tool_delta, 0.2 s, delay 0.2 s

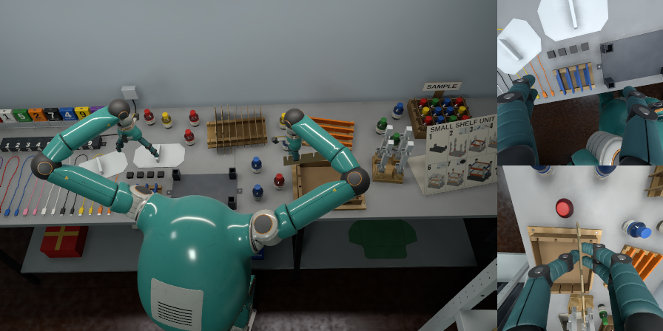R 106 1377 991, 3 100 5, -11 -5 99, 0, tips 0 -7 145, 12 8 146, -12 8 146. L -492 1303 982, 0 100 0, 96 0 -26, 126, tips 0 75 145, 12 -74 147, -12 -74 147. Base. Camera 1551, -4 82 57, 100 5 0

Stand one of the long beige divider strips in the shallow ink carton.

R484487531500499513500t500512494i500490496m500490496 L500500500500500500500
